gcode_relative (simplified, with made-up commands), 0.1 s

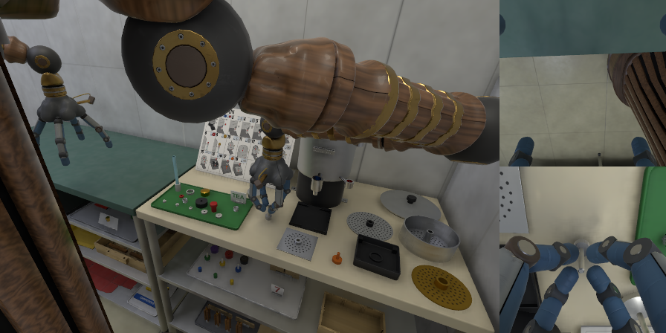R 492 -212 55, 0 0 -100, 71 70 0, 20, tips 0 -20 178, 19 0 178, 0 20 178, -21 0 178. L 354 475 188, 1 0 -100, 68 -74 0, 195, tips 0 110 179, 110 0 179, 0 -110 179, -110 0 179. Base. Camera -147 -403 548, 82 34 -46, 39 -92 2

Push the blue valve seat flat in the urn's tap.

T1 G91 G1 X0.0 Y0.0 Z0.0 A0.0 B0.0 C0.0 S23.6
T1 M100 (ring) 1.0 0.0 0.6
